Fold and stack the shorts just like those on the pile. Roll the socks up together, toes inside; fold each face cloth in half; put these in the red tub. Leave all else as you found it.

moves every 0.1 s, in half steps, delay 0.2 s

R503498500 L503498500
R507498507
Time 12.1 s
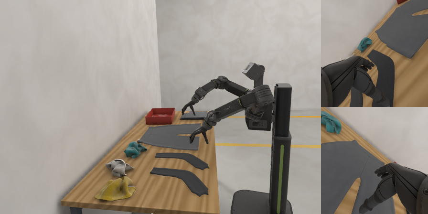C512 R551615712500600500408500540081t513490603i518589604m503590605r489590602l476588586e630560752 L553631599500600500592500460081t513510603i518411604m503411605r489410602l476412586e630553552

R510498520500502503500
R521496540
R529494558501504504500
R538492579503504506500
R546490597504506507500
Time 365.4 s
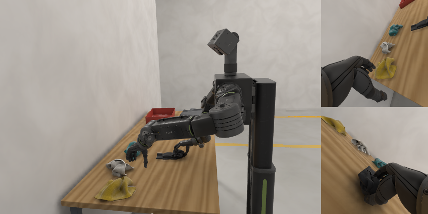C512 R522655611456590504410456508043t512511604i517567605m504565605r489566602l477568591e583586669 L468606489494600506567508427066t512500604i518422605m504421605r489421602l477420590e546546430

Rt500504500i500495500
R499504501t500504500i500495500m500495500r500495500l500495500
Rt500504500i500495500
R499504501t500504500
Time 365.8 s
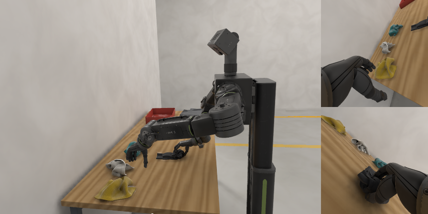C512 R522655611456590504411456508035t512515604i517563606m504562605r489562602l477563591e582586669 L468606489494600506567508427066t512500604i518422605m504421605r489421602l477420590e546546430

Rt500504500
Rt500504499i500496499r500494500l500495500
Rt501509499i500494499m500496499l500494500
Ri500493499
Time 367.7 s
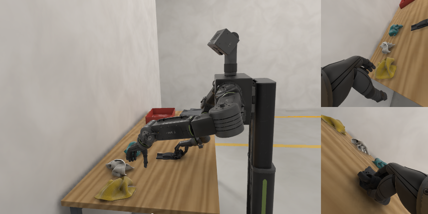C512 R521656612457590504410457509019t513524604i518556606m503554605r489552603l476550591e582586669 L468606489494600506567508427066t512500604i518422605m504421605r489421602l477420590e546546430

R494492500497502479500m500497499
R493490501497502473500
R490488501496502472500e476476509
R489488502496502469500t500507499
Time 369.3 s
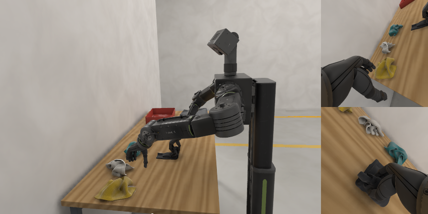C512 R515651612516599498402516514015t513524604i517552605m503551605r489549603l477549592e568575671 L468606489494600506567508427066t512500604i518422605m504421605r489421602l477420590e547546430

R484494504496502469500i500496499
R484496504496504469500
R484496504496502469500t500508498
R484498504496502469500
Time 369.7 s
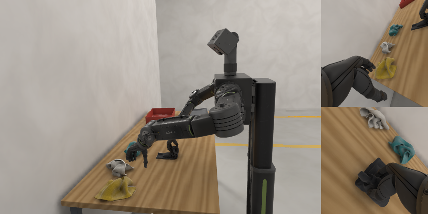C512 R513650612532594495407533515015t513524604i517552605m503551605r489548603l477549592e562572669 L468606489494600506567508427066t512500604i518422605m504421605r489421602l477420590e547546430

R484498504494502470500
R486500502494502470500
R486500502494502470500
R484502504493502469500
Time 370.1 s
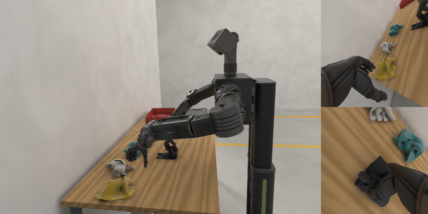C512 R511650613548587492414548515015t513524604i517552605m503551605r489548603l477549592e557572667 L468606489494600506567508427066t512500604i518422605m504421605r489421602l477420590e547546430

R484504504493502469500i500496499
R484504504493502469500e457496471
R486504502494502470500e453490470
R486504502494502470500e450486467
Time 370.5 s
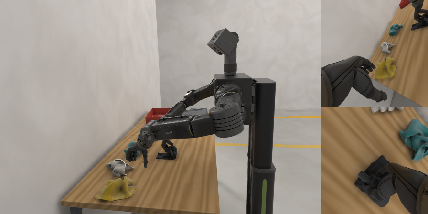C512 R509650613562578489424563514015t513524604i518552605m503551605r489548602l477549592e551572663 L468606489494600506567508427066t512500604i518422605m504421605r489421602l477420590e547546430

R484506504494502470500l500499500e451486464
R484508504496502469500t500509498e451488458
R486508505496502472500e452492457
R487506504495502474500m500498499e459498459
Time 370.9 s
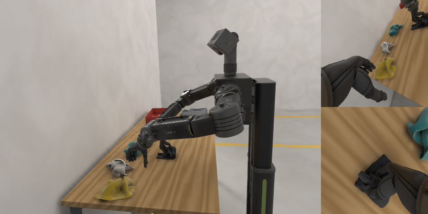C512 R507651613574566486436575512015t513524604i518552605m503551605r489548602l477548592e544570658 L468606489494600506567508427066t512500604i518422605m504421605r489421602l477420590e547546430

R490506504497502479500i500496499r500498500e466500463
R493504501496502484500e472498469 L503498503
R496502501498502489500
hold
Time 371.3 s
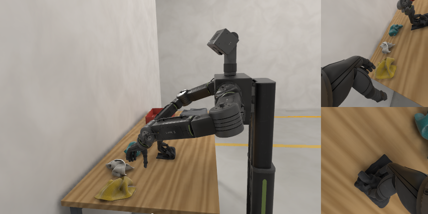C512 R505652614582555483446584511014t513524604i518552605m503551605r489548603l477548592e538569652 L468606488494600506567508427066t512500604i518422605m504421605r489421602l477420590e547546430

hold
Rm500498500
Rt500508498
hold
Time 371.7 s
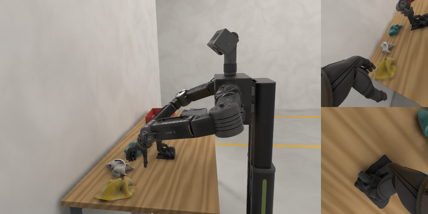C512 R505652613583553483448585511015t513524605i518552605m503550605r489547603l477548592e537569651 L468606489494600506567508427066t512500604i518422605m504421605r489421602l477420590e547546430

hold
Rt500507499i500497500r500498499l500499500
Rt500506499m500499500
R500498503502500509500t500504499i500499500m500501500r500501500l499503500e498488504
R497498503504500516500t500501499i500502500m500503500r500506500l500507500e500476511
R496496504505500523500t500498500i500506500m500507500r501507499l499510500
R494494503505500526500t499500500i500503500m500504500r501507499l500507500
R494494503505500526500t500498500i500505500m500506500r500507499l500507500
R494494503505500526500m500503500r500505500
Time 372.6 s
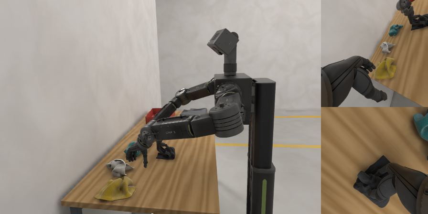C512 R504652614579559484442580513021t513522605i518555605m503555605r489553602l476555592e537566653 L468606489494600506567508426066t512500604i518422605m504421605r489421602l477420590e547546430

R494496503505500526500t500498500l500504500
R494494503505500526500t500498500m500501500r500502500
R494494503505502526500i500501500m500501500l500502500
R494496503505502526500t500497499i500502500m500502500r500503500l500502500
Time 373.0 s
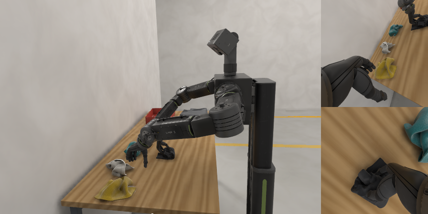C512 R502651614570570486431571515027t512519605i518559606m503559605r490559602l477561592e540563657 L468606489494600506567508427066t512500604i518422605m504421605r489421602l477420590e547546430

R493496504505502523500l500502500e508488512
R490498504503500521500t500497499i500502500m500502500r500502500l500503500e504488507
R488496505505500520500t500497500i500502500m500502500r500502500
R487496504505500520500t501496500i500503500m500504500r500503500l500504500
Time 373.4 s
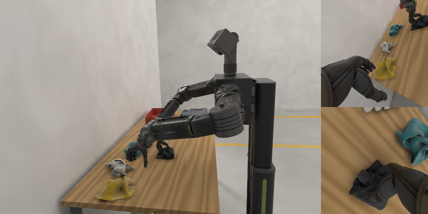C512 R500651615560579487423561517033t512516604i518561606m503561605r490562602l476563592e541561659 L468606489494600506567509427066t512500604i518422605m504421605r489421602l477420590e547546430

R486498505503500519500t500498501
R487498504503500519500i500503500m500503500r500503500l500503500
R486498505503500519500
R487498504503500519500t500499500i500503500m500503500r500504500l500503500
